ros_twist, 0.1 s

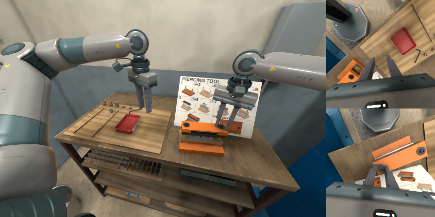R 563 -74 137, 0 0 -100, 30 95 0, 29. L 499 267 186, 0 0 -100, 38 93 0, 42. Base. Head 22 33. Camera 138 36 462, 77 30 -55, 37 -93 0

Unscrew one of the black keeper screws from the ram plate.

right_twist: {linear: {x: 0.000, y: 0.000, z: 0.000}, angular: {x: 0.01, y: 0.01, z: 2.15}}
right_gripper: {position: 0.000}
left_twist: {linear: {x: 0.000, y: 0.000, z: 0.000}, angular: {x: 0.00, y: 0.00, z: 0.00}}
left_gripper: {position: 0.042}
cmd_vel: {linear: {x: 0.000, y: 0.000}, angular: {z: 0.00}}
head: {pan: 0.00, tilt: 0.00}
